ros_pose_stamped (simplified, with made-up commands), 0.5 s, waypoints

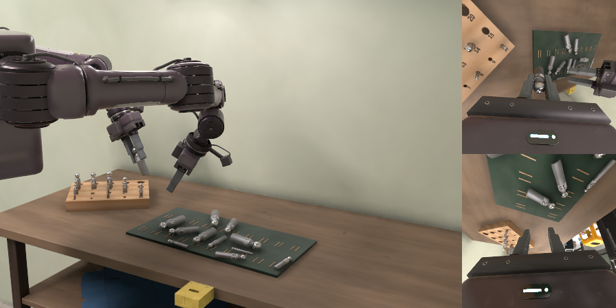R 525 48 133, -27 45 -85, -72 -68 -13, 36. L 510 211 173, 16 -48 -86, 25 -83 50, 22. Base. Camera -215 -1150 586, 60 76 -25, 79 -61 2
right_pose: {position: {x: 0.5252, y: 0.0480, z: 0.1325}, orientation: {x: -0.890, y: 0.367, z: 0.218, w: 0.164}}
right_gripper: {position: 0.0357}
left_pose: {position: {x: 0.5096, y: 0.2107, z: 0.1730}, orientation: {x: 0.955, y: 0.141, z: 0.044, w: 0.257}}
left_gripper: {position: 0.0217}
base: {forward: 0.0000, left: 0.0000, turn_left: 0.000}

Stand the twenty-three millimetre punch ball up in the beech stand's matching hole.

right_pose: {position: {x: 0.5296, y: 0.0519, z: 0.0862}, orientation: {x: -0.985, y: 0.132, z: 0.074, w: 0.083}}
left_pose: {position: {x: 0.5194, y: 0.3709, z: 0.1619}, orientation: {x: 0.992, y: 0.104, z: 0.012, w: 0.074}}
left_gripper: {position: 0.0000}
